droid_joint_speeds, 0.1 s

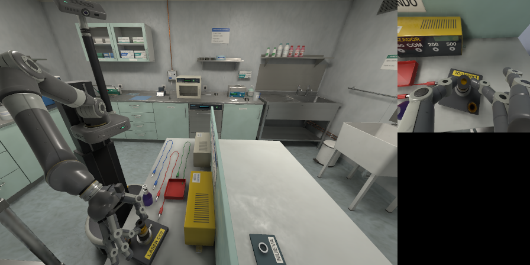R joints 58 49 31 99 47 23 -26, 704 -257 997, 66 24 -71, 34 -94 0, 24, tips 0 -25 175, 30 95 177, 0 22 177, -30 106 172. Torso joints 855. Base. Camera 1028 -416 1506, -42 78 -46, 88 48 1

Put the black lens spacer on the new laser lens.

[0.00, 0.05, 0.02, -0.01, 0.03, -0.05, -0.02, 0.94, 0.000, 0.000, 0.000, 0.000, 0.000, 0.000, 0.000, 0.000, 0.000, 0.000, 0.000, 0.000, 0.000, 0.000, 0.000, 0.00]
